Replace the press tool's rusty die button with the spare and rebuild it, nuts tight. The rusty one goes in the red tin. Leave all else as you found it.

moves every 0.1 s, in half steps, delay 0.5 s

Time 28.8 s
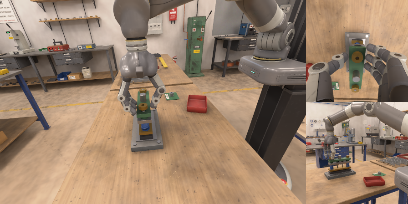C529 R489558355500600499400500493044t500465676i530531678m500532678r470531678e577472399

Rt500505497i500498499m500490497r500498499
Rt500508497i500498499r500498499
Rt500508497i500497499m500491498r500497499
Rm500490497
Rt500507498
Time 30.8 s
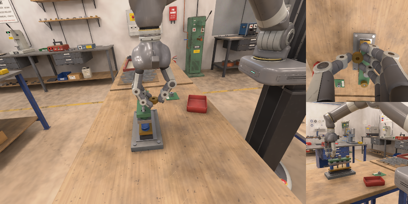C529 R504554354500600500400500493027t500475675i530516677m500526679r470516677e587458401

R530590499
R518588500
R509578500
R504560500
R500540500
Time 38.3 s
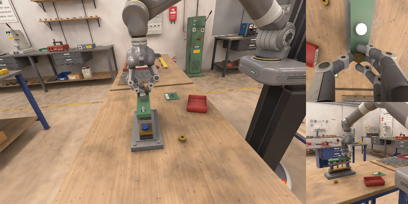C529 R488559393500600500400500493025t500480674i530506673m500528679r470506673e579459417

Rt500526488i500499499m500468489r500499499
hold
Rt500521491i500499500m500477493r500499500
Rt500508497i500500501m500489498r500500501
Rt500499500i500501501m500501500r500501501
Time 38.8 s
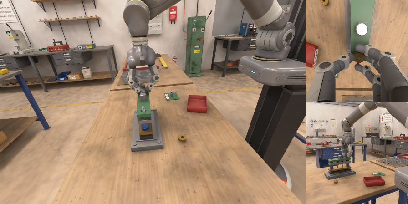C529 R488558393498600500400498493025t500481675i530504673m500529680r470504673e579458417

Rt500498500i500503500m500502500r500503500
Rt500497499i500504500m500503500r500504500
Rt500497499i500505500m500504499r500505500
Rt500488500i500519503m500508499r500519503
Rt500488501i500522504m500505499r500522504
Ri500520504m500500499r500520504
Ri500512503m500496500r500512503
R496500502m500496499
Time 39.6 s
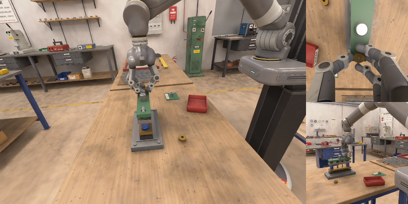C529 R488559392499600500400499493032t500478675i530506673m500532680r470506673e579459417

R469500519i500503501r500503501
R438498536499500498500t500499500
R434500529
R442500508
R457500474t500506499
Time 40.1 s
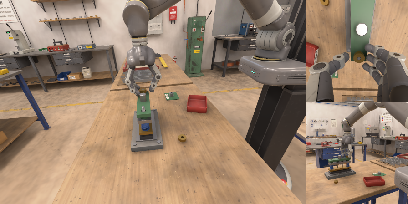C529 R488559392499600500400499493046t500466676i530531678m500535679r470531678e579459417

R475500452t500506499
R499500441t500504500
R520500444
R538500464t500498501
R549500490t500496501
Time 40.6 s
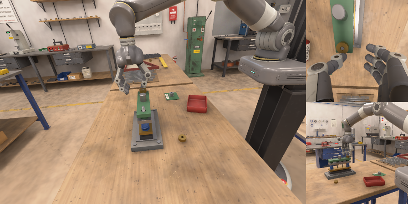C529 R474558398501600500400501493048t500462676i530532678m500533678r470532678e568474418

R544500519t500493501
R530500545t500492502
R504500564t500491502
R478500575t500495501
R457500549t500503499
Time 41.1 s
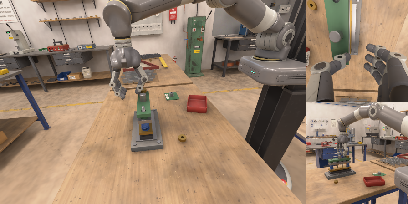C529 R477558386500600500400500493039t500471675i530532678m500533678r470532678e571470414

R450500511t500507499
R462500471t500508499
R477500451t500507499
R499500441t500506499
R522502439
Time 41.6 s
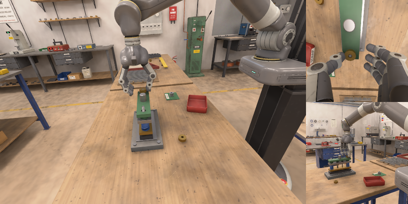C529 R479558398500600500400500494054t500456677i530532678m500533678r470532678e571468419

R541500461
R548498493t500496501
R540498523t500496501
R529500546t500495501
R504500564t500494501
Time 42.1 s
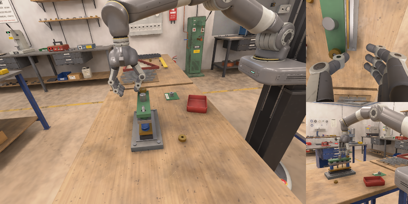C529 R472558389500600500400500493041t500469675i530532678m500533678r470532678e567476414

R476500571
R454500548
R448500511t500508499
R460500472t500509498
R475500452t500508498
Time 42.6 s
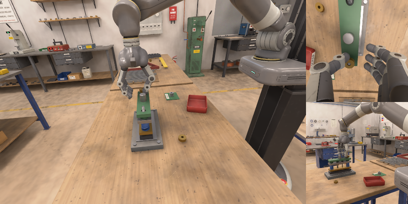C529 R483558390500600499400500493048t500462676i530532678m500533678r470532678e574465417

R499500441t500506499
R521500441
R540500463t500498501
R546500494t500496501
R538498524t500495501
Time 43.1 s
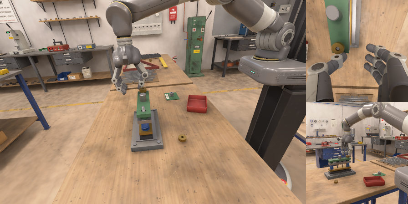C529 R472558396500600500400500493045t500465675i530532678m500533678r470532678e567476417

R529500546t500494501
R504500564t500493502
R477498573t500496501
R454500548t500503500
R447500510t500507499
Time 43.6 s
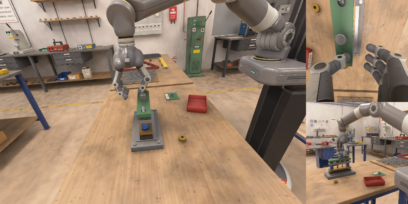C529 R479558386500600500400500493040t500470675i530532678m500533678r470532678e573467414

R459500473t500508499
R475500452t500509499
R499500441t500506499
R520502440
R539500461
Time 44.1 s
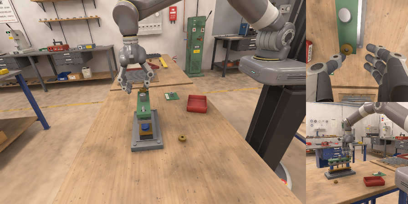C529 R476558398500600500400500493052t500458677i530532678m500533678r470532678e569471419

R547500491t500496501
R540498523t500495501
R528500544t500494501
R512500545t500494501
R500500533t500497500
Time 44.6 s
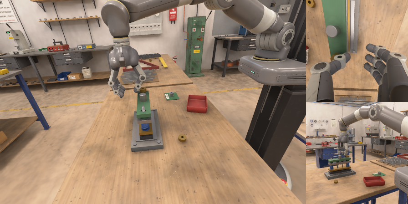C529 R474558386500600500400500493040t500470675i530532678m500533678r470532678e569473413

R494500516t500501500
R495500504t500504499
R495500503t500505499
R485500520t500507499
R472498540
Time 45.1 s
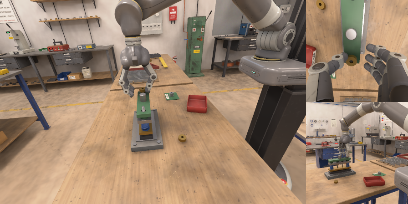C529 R483558391500600499400500493049t500461676i530532678m500533678r470532678e575464417

R457498536t500510499
R447500510t500512498
R455502475t500513498
R473500453
R498500444t500505499
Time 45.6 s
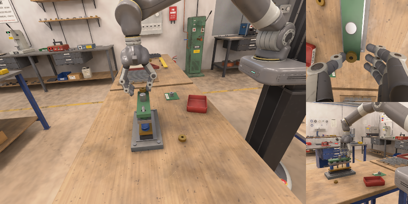C529 R482558394501600500400501493053t500457677i530532678m500533678r470532678e573465418

R518500449t500501500
R534500468t500497501
R544498495t500494501
R539498521t500493501
R529500546t500492502
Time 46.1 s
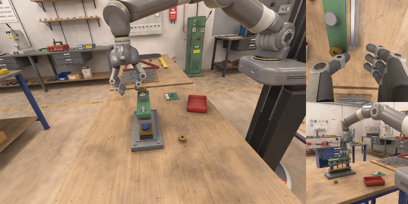C529 R472557392500600500400500493039t500471675i530532678m500533678r470532678e567477415

R501502564t500492502
R474502567t500497501
R455502541t500503499
R450502506t500506499
R459500475t500507499
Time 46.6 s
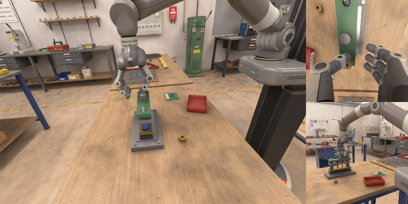C529 R482557387500600499400500493042t500468675i530532678m500533678r470532678e574465415

R473500453t500506499
R498502439t500504499
R521502441
R539500466t500497501
R543498497t500496501
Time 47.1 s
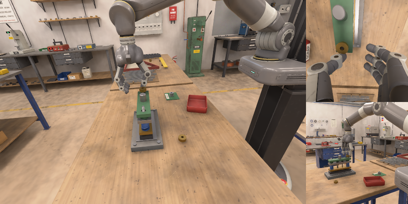C529 R474557398500600500400500493049t500461676i530532678m500533678r470532678e568474418

R542498524
R538500542t500496501
R529502542t500497501
R524500522
R515500504t500501500
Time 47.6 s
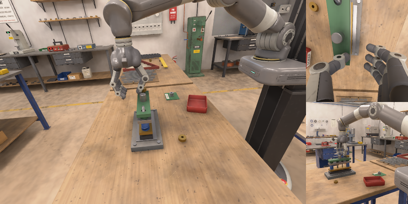C529 R477557386500600500400500493042t500468675i530532678m500533678r470532678e572470414

R507500497
hold
Rt500504500i500496500m500497500r500496500
Rt500512500i500488500m500489500r500488500
Rt500513500i500488500m500489500r500488500
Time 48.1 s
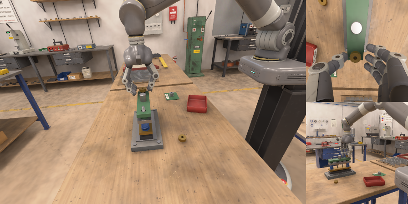C529 R486558393500600500400500493047t500463676i530532678m500533678r470532678e578460418

Rt500513500i500488500m500488500r500488500
Rt500506500i500494500m500501500r500494500
Rt500502499i500500499m500499500r500500499
Rt500505497i500500499m500496498r500500499
R498500501t500508497i500499499m500493498r500499499
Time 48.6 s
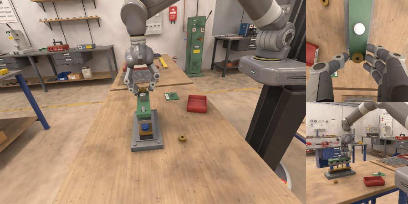C529 R487558393500600500400500493034t500470676i530526678m500527678r470526678e578460417

Rt500509497i500497499m500493498r500497499
Rm500492498
hold
hold
R498488501
